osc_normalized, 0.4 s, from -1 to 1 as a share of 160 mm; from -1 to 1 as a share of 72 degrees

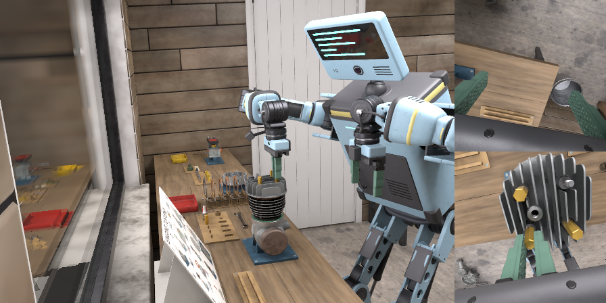R 462 -101 281, 0 0 -100, -30 -95 0, 12. L 389 205 302, 0 -1 -100, 34 94 -1, 110. Base. Camera 1253 959 672, -49 -84 -23, -86 51 -6

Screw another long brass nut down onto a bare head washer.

[0.003, -0.005, -0.003, 0.001, 0.003, -0.658, 1.00, 0.000, 0.000, 0.000, 0.000, 0.000, 0.000, -1.00, 0.000, 0.000, 0.000]
